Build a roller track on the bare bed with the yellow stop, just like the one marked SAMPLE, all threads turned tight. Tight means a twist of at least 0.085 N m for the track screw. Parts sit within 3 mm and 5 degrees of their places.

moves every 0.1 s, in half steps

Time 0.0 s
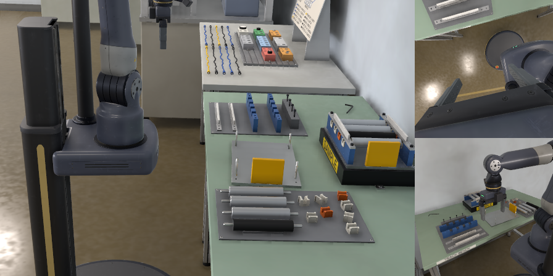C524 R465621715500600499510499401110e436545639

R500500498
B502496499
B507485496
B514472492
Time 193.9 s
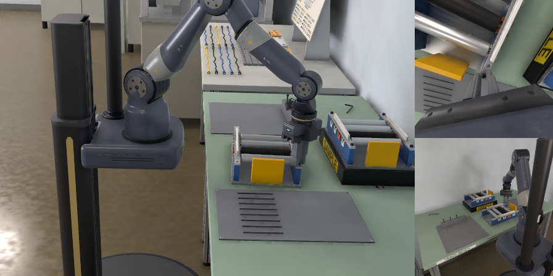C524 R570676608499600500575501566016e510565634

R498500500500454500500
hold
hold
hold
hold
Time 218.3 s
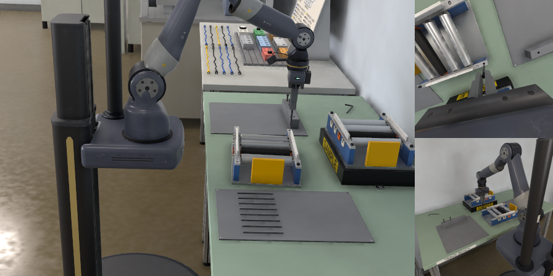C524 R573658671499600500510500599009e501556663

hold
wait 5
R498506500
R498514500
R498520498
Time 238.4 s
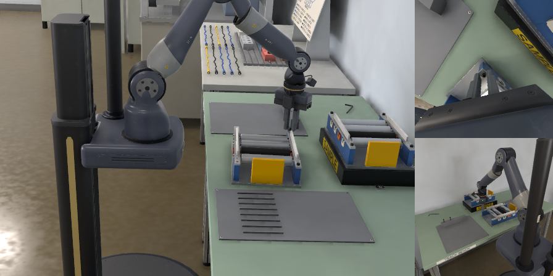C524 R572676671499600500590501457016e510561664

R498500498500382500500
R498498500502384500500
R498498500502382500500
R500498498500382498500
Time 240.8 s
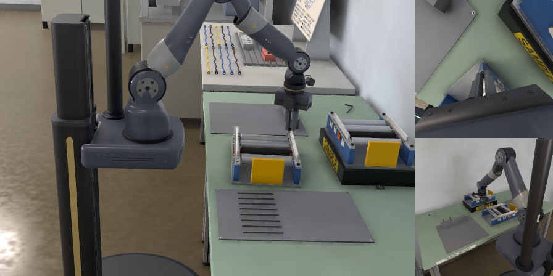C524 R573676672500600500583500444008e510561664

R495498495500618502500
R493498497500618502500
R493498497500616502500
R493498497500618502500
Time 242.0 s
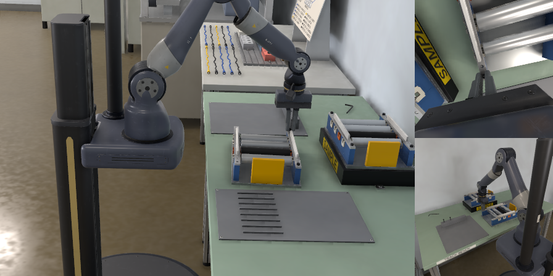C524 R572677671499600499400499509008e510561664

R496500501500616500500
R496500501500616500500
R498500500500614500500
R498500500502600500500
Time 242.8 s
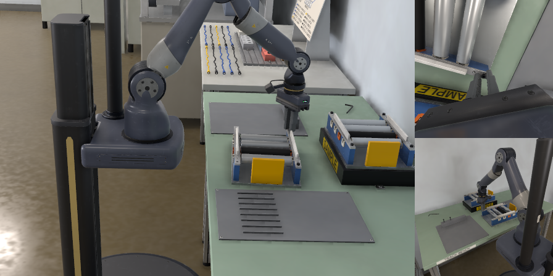C524 R572677671499600500439500579015e510561664

R500496498500390500500
R498496498500384500500
R498494500500382500500
R498496498500382500500
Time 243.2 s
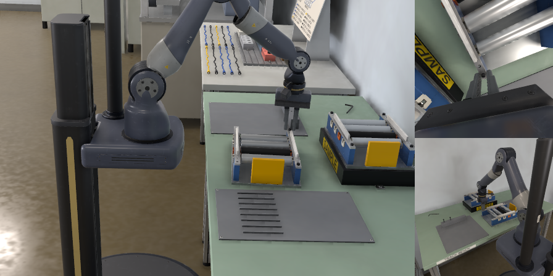C524 R572676671499600499400499504015e510561664

R500498498502382500500
R500500498502382500500
R500498500500382500500
R498498500500384500500
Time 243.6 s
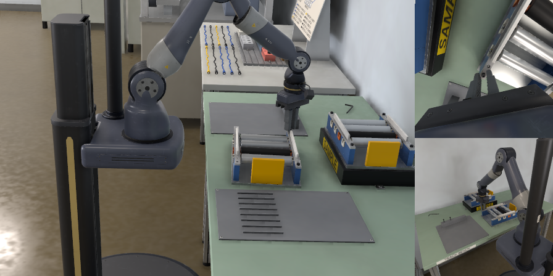C524 R572676671499600499433499426015e510561664

R498498498500384500500
R498500498500384500500
R498500498500382500500
R498498500500382500500
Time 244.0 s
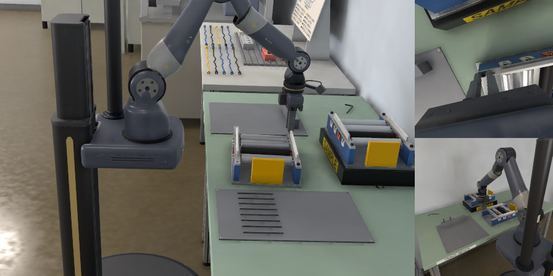C524 R572676671499600500514500401015e510561664

R500498498500384500500
R500498498500382500500
R498500498500382500500
R498498500500384500500
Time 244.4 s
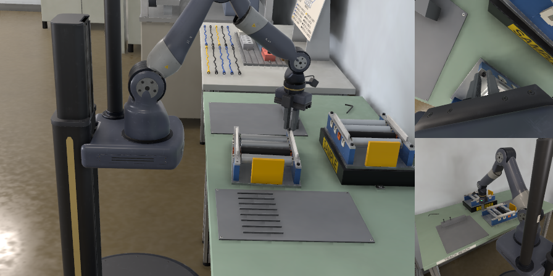C524 R572676671499600500585501447015e510561664

R498498500500382500500
R498498498502382500500
R498500498502384500500
R500500498500384498500
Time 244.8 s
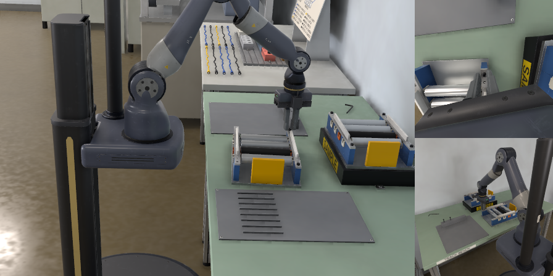C524 R572676671499600500595501532015e510561664

R500498500500382498500
R498498500500382500500
R498498498500386500500
R498500498500400500500
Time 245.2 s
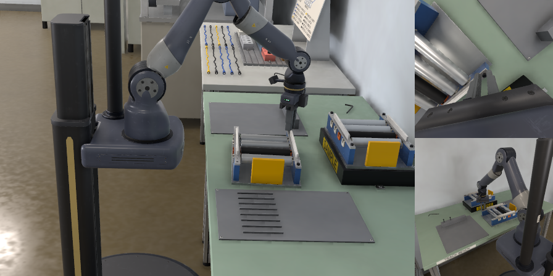C524 R572676671499600500538501592015e510561664

R498498498500420500485
R500498498500454500500
hold
R500498498
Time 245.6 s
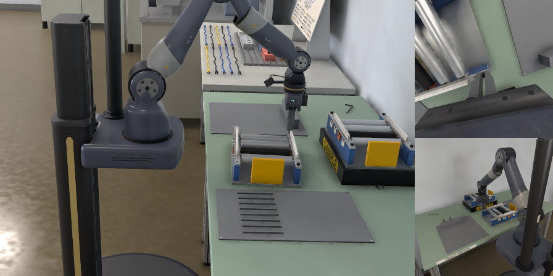C524 R572676671498600500510501599009e510561664

hold
hold
R500498498500532500500
R500498498500564500500
R500500498500590498500
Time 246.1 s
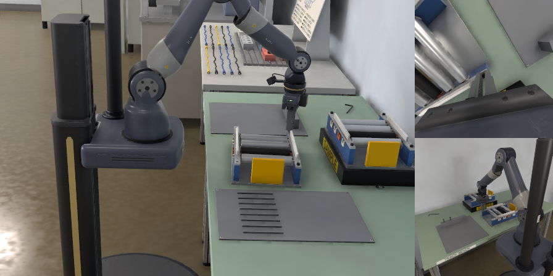C524 R572676671498600500541501591009e510561664

R500500498500608498500
R499502496500616500500
R499502496500618500500
R497502496500618500500
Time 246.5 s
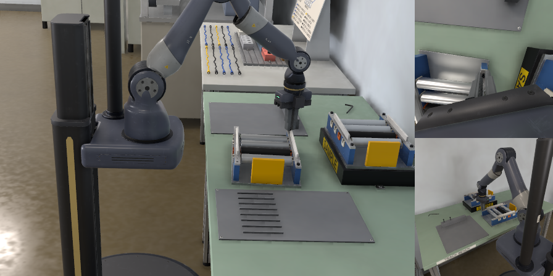C524 R572676672499600500595501530009e510561664

R497504496500616500500
R497504496500618500500
R497506494498616502500
R495506495498616502500
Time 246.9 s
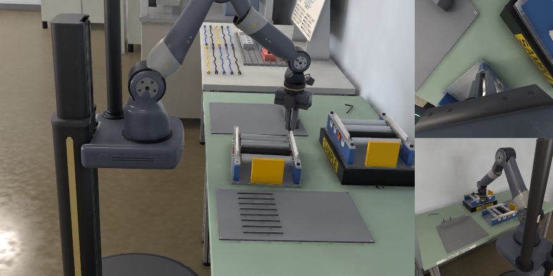C524 R573676672499600500585501447009e510561664

R495506495500616500500
R495506497500616500500
R493506497500618502500
R495506497500618502500
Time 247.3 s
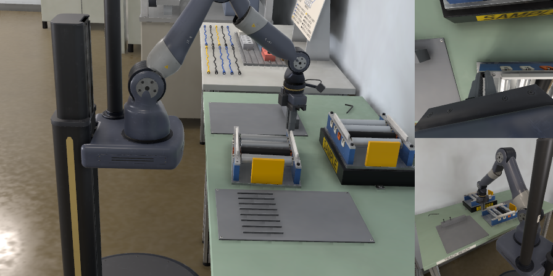C524 R573676671500600500515500401008e510561664

R495504497500616502500
R496504499500618502500
R496504499500616502500
R498504498500618502500
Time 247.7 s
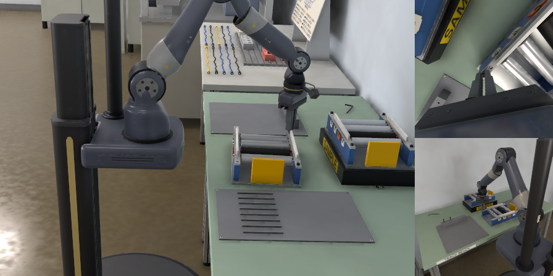C524 R572676671499600500435499424009e510561664

R497504496500620500500
R497504496500618500500
R496504499500616500500
R496502499500616500500
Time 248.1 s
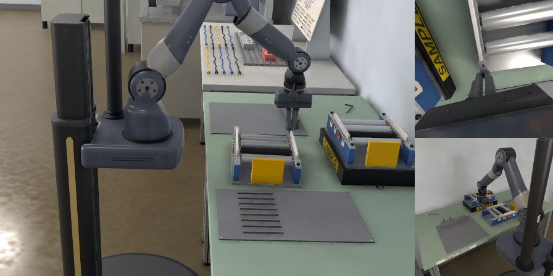C524 R572676671499600499400499500008e510561664

R496502499500616500500
R496502499500604502500
R496502501500582502500
R498502500500546500500
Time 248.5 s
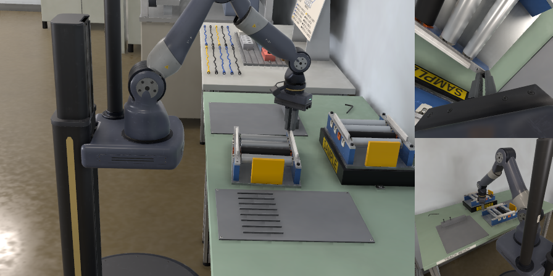C524 R572676671499600500422499562009e510561664

R498502498500516500500
hold
hold
hold
R498500498500500500511
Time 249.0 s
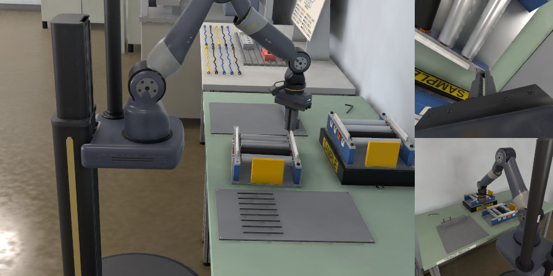C524 R572676671499600500424499565008e510561664

hold
hold
R498498500
hold
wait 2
